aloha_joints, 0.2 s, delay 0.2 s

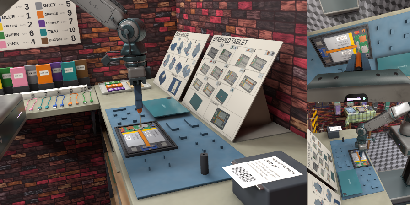R joints -60 55 -56 109 61 52 156, 517 161 96, 0 0 -100, 7 100 0, 15. Torso joints 571. Base. Camera 406 -747 359, 17 95 -28, 98 -19 -8
[-1.049, 0.964, -0.982, 1.908, 1.058, 0.906, 2.721, 0.14, 0.571, 0.000, 0.000, 0.000]

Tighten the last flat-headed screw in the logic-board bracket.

[-0.947, 0.868, -0.826, 1.903, 0.902, 0.798, 1.905, 0.00, 0.572, 0.000, 0.000, 0.000]
